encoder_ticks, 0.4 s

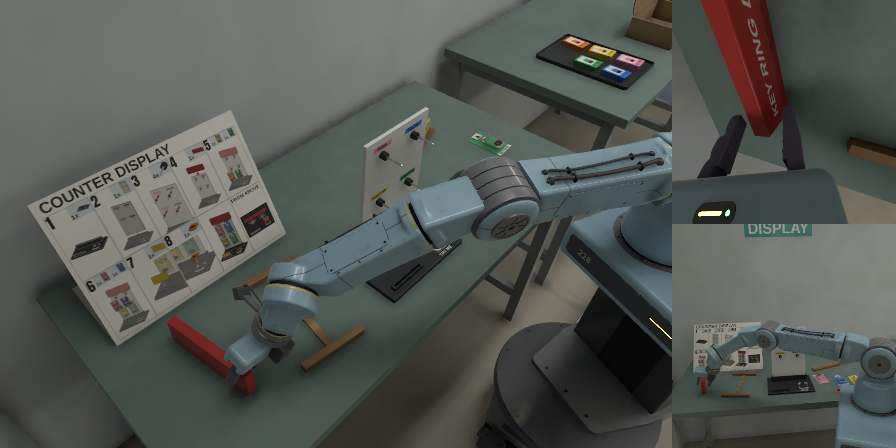R joints 6 80 -11 42 4 40 -143, 834 -126 51, 41 -8 -91, -82 -47 -33, 45. Torso joints 530. Base. Camera 897 359 850, -29 -65 -70, -91 41 0
2113,2953,1928,2524,2095,2507,421,45,530,0,0,2048

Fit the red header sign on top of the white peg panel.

2112,2967,1927,2507,2093,2509,425,45,530,0,0,2048
